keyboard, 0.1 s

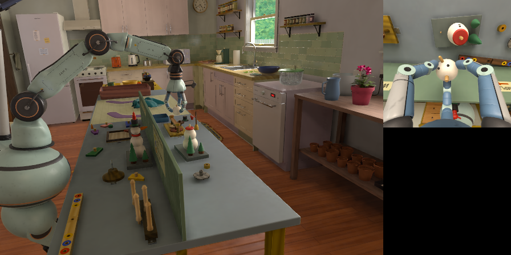R -87 328 1376, -3 100 0, -24 0 -97, 38, tips 0 -27 145, 23 13 145, -23 13 145. Base. Camera 554, -1 30 96, 100 5 0

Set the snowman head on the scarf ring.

> d15 f9 s6 e4 x15
